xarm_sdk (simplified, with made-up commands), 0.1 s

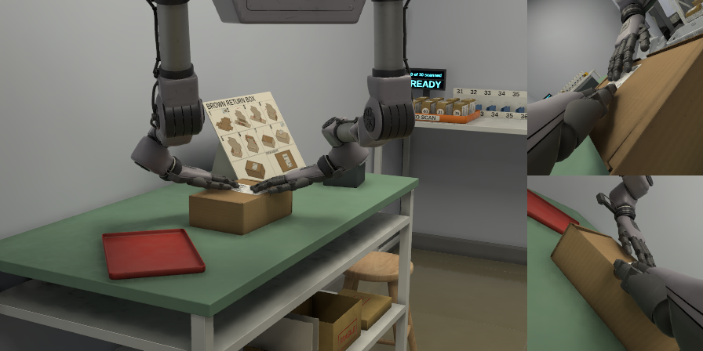R 391 -143 883, 13 25 -96, 44 86 28, 32, tips 55 104 74, 31 145 94, 5 157 97, -20 147 94, -44 122 85. L 463 63 887, 16 -27 -95, -30 91 -30, 29, tips 56 -104 74, 30 -143 97, 5 -153 102, -20 -145 97, -44 -122 86. Base. Camera -1433 477 1379, 94 -28 -21, -29 -96 0
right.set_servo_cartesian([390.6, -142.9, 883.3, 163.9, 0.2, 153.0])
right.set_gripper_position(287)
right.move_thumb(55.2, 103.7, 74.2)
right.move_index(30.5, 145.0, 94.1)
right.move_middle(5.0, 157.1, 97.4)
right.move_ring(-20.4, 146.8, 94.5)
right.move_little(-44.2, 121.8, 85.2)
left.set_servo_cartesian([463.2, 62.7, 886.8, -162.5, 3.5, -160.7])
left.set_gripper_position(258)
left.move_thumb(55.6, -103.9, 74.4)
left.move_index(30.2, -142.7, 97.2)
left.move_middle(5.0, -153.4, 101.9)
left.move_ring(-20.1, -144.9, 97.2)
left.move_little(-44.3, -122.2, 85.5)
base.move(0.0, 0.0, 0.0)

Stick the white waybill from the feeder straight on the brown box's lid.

right.set_servo_cartesian([370.4, -157.2, 875.1, 165.9, -0.3, 153.1])
right.set_gripper_position(157)
right.move_thumb(55.0, 103.9, 74.3)
right.move_index(29.5, 139.0, 101.1)
right.move_middle(5.0, 148.1, 107.4)
right.move_ring(-19.4, 141.3, 101.3)
right.move_little(-44.3, 121.8, 85.2)
left.set_servo_cartesian([457.8, 67.1, 874.1, -166.7, 2.9, -160.3])
left.set_gripper_position(125)
left.move_index(28.2, -132.7, 107.2)
left.move_middle(5.0, -133.0, 119.2)
left.move_ring(-20.2, -144.3, 97.4)
left.move_little(-43.9, -122.3, 85.5)
base.move(-0.1, -0.1, 0.0)
